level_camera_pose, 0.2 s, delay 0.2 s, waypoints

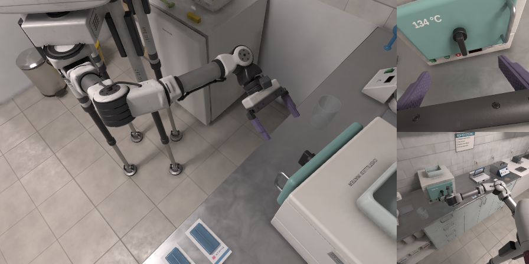R 195 660 425, 52 54 -66, -79 1 -62, 110. Camera 863, -6 85 53, 100 7 0
R549665356552554434421501438110

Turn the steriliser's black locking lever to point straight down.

done
